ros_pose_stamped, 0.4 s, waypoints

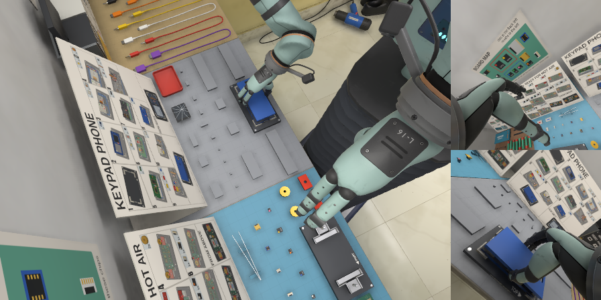R 260 -304 40, 0 0 -100, 94 -34 0, 51, tips 13 7 104, 17 71 105, 3 71 105. L 471 -29 463, 0 0 -100, -100 0 0, 81, tips 13 10 103, 18 -89 104, 3 -90 105. Base. Camera 614 -52 799, -23 -25 -94, -71 70 -1
right_pose: {position: {x: 0.2602, y: -0.3042, z: 0.0399}, orientation: {x: -0.819, y: -0.574, z: 0.001, w: 0.000}}
right_gripper: {position: 0.0511}
right_thumb: {thumb_x: 0.0128, thumb_y: 0.0073, thumb_z: 0.1045}
right_index: {index_x: 0.0173, index_y: 0.0708, index_z: 0.1051}
right_middle: {middle_x: 0.0031, middle_y: 0.0713, middle_z: 0.1051}
left_pose: {position: {x: 0.4708, y: -0.0288, z: 0.4626}, orientation: {x: 0.707, y: -0.707, z: -0.001, w: 0.001}}
left_gripper: {position: 0.0806}
left_thumb: {thumb_x: 0.0127, thumb_y: 0.0103, thumb_z: 0.1033}
left_index: {index_x: 0.0178, index_y: -0.0890, index_z: 0.1043}
left_middle: {middle_x: 0.0034, middle_y: -0.0895, middle_z: 0.1052}
base: {forward: 0.0000, left: 0.0000, turn_left: 0.000}

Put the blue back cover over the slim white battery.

right_pose: {position: {x: 0.2623, y: -0.3056, z: 0.0386}, orientation: {x: -0.816, y: -0.578, z: 0.007, w: 0.021}}
right_gripper: {position: 0.0366}
right_thumb: {thumb_x: 0.0134, thumb_y: 0.0215, thumb_z: 0.1033}
right_index: {index_x: 0.0170, index_y: 0.0611, index_z: 0.1043}
right_middle: {middle_x: 0.0033, middle_y: 0.0666, middle_z: 0.1047}
left_pose: {position: {x: 0.4708, y: -0.0286, z: 0.4626}, orientation: {x: 0.707, y: -0.707, z: -0.001, w: 0.001}}
